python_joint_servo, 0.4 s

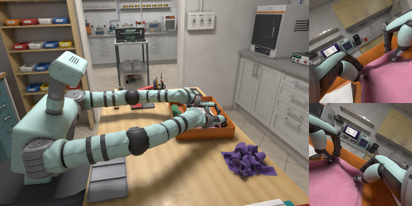R joints 113 28 -90 43 -132 34 -112, 838 -12 936, 43 33 -84, 90 -8 43, 0, tips 13 31 106, 14 44 106, 4 42 106. L joints 100 31 -55 38 78 -37 35, 851 76 938, 38 -38 -85, -90 8 -44, 0, tips 14 -34 103, 17 -47 105, 4 -46 105. Torso joints 116. Base. Camera 430 -789 1448, 11 90 -41, 99 -13 -3
right.servo_j([1.967, 0.494, -1.572, 0.758, -2.295, 0.597, -1.959])
right.gripper.move(0.000)
right.move_thumb(0.013, 0.031, 0.106)
right.move_index(0.014, 0.044, 0.106)
right.move_middle(0.004, 0.042, 0.106)
left.servo_j([1.753, 0.546, -0.963, 0.661, 1.363, -0.644, 0.614])
left.gripper.move(0.000)
left.move_thumb(0.014, -0.034, 0.103)
left.move_index(0.017, -0.047, 0.105)
left.move_middle(0.004, -0.046, 0.105)
torso.move(0.116)
base.move(0.000, 0.000, 0.000)

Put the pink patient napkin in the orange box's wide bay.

right.gripper.move(0.004)
right.move_thumb(0.013, 0.027, 0.105)
right.move_index(0.018, 0.052, 0.106)
right.move_middle(0.003, 0.053, 0.106)
left.servo_j([1.754, 0.545, -0.962, 0.659, 1.364, -0.644, 0.612])
left.gripper.move(0.011)
left.move_thumb(0.013, -0.025, 0.104)
left.move_index(0.018, -0.055, 0.106)
left.move_middle(0.004, -0.056, 0.106)
